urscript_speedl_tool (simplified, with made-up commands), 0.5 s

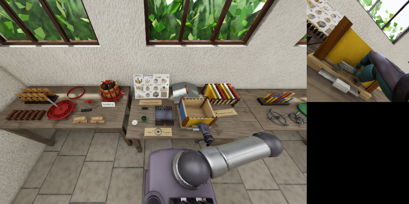R 431 905 422, 6 80 60, -6 -60 80, 0, tips 16 38 124, 17 52 126, 6 46 62, -10 43 56, -22 42 51. Base. Head 0 52. Camera 1760, 0 79 61, 100 0 0

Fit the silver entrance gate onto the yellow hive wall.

speedl(in_tool([-0.001, -0.005, 0.009, 0.05, 0.09, 0.06]), a=5)
rq_move(255)
set_thumb([0.000, 0.000, 0.000])
set_index([0.000, 0.000, 0.000])
set_middle([0.000, 0.000, 0.000])
set_ring([0.000, 0.000, 0.000])
set_little([0.000, 0.000, 0.000])
set_base([0.000, 0.000, 0.000])
set_head([0.00, 0.00])
